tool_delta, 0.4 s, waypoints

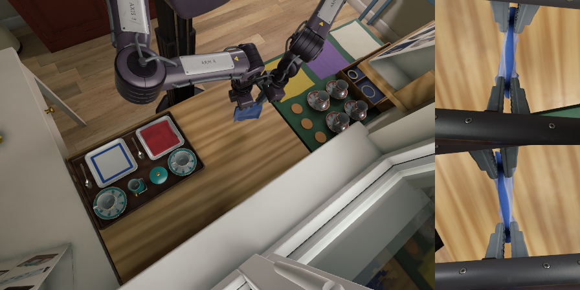R 175 706 438, 18 98 6, 29 1 -96, 8. L 255 706 465, -18 98 -5, -29 0 96, 8. Base. Camera 886, 11 93 35, 99 -12 0

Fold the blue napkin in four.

R498505489505500474496 L507514492505500474496 B500500500
